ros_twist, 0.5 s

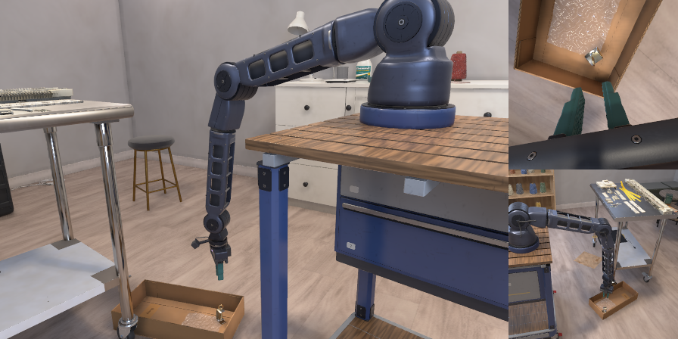R 767 -56 214, 0 0 -100, 84 -54 0, 24. Camera -144 775 966, 63 -73 -27, -76 -65 -2

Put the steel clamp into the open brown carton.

finished: true
